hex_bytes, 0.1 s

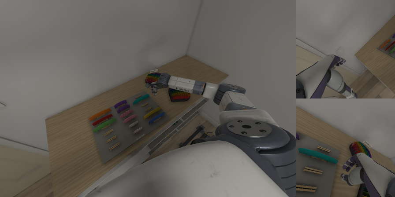R 51 592 545, 1 100 -7, -32 7 94, 14, tips 15 37 125, 21 66 125, 4 66 125, -10 41 67, -21 38 63. L -596 198 -29, 0 100 0, 44 0 -90, 96, tips 15 12 123, 21 -106 124, 4 -106 125, -13 -107 122, -28 -104 102. Base. Head -26 50. Camera 688, 0 77 64, 100 0 0

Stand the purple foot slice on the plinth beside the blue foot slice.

95D7EC8107E07EE79EDA7800800800800800800800800800800800800800800800800800800800800800000800800800800800800800800800800800800800800800800800800800800
